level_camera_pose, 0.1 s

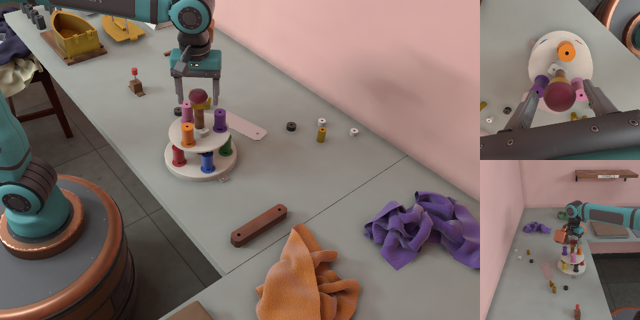R -83 628 873, 1 100 0, -100 1 4, 72. Base. Camera 817, 2 69 73, 100 -3 0
R479657468501600500400501504072 B500500500

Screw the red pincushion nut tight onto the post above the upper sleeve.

R479657468500600499406500467032
